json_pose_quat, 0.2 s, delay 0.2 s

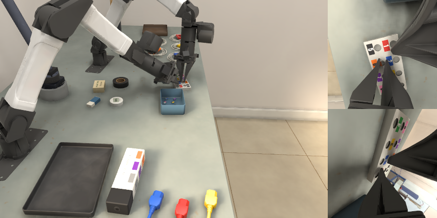R 433 139 24, 77 28 -57, 30 63 72, 0. L 456 166 27, 0 -18 -98, -100 8 -1, 11. Camera 537 -747 495, -14 82 -55, 98 18 2
{"right": {"position": [0.433, 0.139, 0.024], "rotation": [0.354, 0.307, 0.831, 0.301], "gripper": 0.000}, "left": {"position": [0.456, 0.166, 0.027], "rotation": [0.061, 0.673, -0.734, 0.066], "gripper": 0.011}}

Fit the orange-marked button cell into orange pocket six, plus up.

{"right": {"position": [0.433, 0.139, 0.025]}, "left": {"position": [0.457, 0.166, 0.027], "gripper": 0.026}}
